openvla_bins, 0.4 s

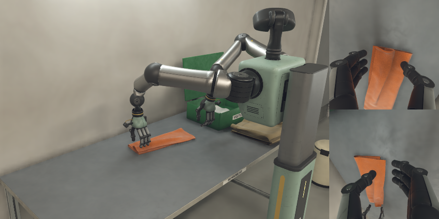R 217 67 1880, -25 84 48, 61 52 -60, 36, tips 0 -28 145, 23 26 147, 0 26 146, -23 26 147. L -139 171 1754, 1 95 31, -66 -22 72, 79, tips 0 49 145, 23 -47 147, 0 -47 147, -23 -47 147. Base. Camera 814, 2 -94 -34

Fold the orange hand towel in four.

128 128 128 128 128 128 74 128 128 128 128 128 128 128 128 128 128 128 128 130 143 133 128 128 128 161 128 128 128 128 128 128 128 128 128 128 128 128 128 128 128
